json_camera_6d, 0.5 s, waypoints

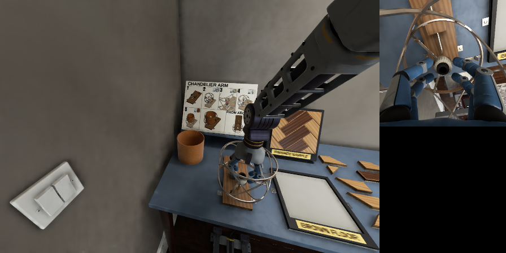R 205 182 538, 0 85 53, 90 23 -37, 38, tips 18 -26 147, 18 28 147, -18 26 147, -18 -27 147. Base. Camera 589, 0 -85 -53
{"arm": {"position": [0.205, 0.182, 0.538], "rotation": [0.437, -0.479, 0.761, 0.899, 0.234, -0.369], "gripper": 0.038, "thumb": [0.018, -0.026, 0.147], "index": [0.018, 0.028, 0.147], "middle": [-0.018, 0.026, 0.147], "ring": [-0.018, -0.027, 0.147]}, "base": [0.000, 0.000, 0.000]}

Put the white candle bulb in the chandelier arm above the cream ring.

{"arm": {"position": [0.212, 0.085, 0.498], "rotation": [-0.557, -0.444, 0.702, 0.831, -0.291, 0.475], "gripper": 0.036, "thumb": [0.018, -0.026, 0.147], "index": [0.018, 0.026, 0.146], "middle": [-0.018, 0.026, 0.147], "ring": [-0.018, -0.026, 0.147]}, "base": [0.000, 0.000, 0.000]}
